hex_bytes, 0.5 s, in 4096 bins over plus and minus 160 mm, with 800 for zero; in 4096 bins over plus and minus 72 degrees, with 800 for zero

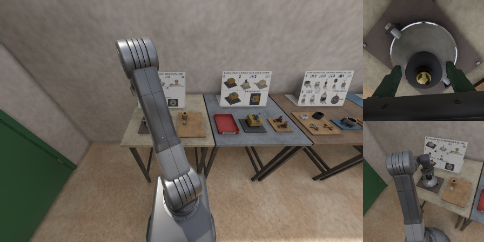R -198 589 651, 0 100 1, 63 0 78, 73. Camera 1538, 0 71 71, 100 0 0

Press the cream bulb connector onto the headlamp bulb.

7E880B6758037FD6C456B
